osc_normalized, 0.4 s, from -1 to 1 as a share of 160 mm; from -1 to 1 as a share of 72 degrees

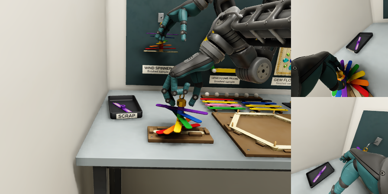R 465 -158 267, 29 26 -92, 67 -74 0, 96, tips 15 -12 123, 21 106 124, 4 106 125, -13 107 122. L 452 75 109, -1 -1 -100, -99 12 1, 36, tips 15 -21 124, 24 -72 125, 6 -72 125, -10 -40 66. Camera 570 639 300, -3 -95 -31, -100 2 3

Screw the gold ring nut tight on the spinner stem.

[0.000, 0.000, 0.000, 0.000, 0.000, 0.000, -1.00, 0.000, 0.000, 0.000, 0.000, 0.000, 0.000, 0.000, 0.000, 0.000, 0.000, 0.000, 0.000, 0.001, -0.006, 0.001, 0.001, 0.000, 0.356, 0.62, 0.000, -0.062, 0.000, 0.000, 0.031, 0.000, 0.000, 0.064, 0.000, 0.000, 0.000, 0.000]
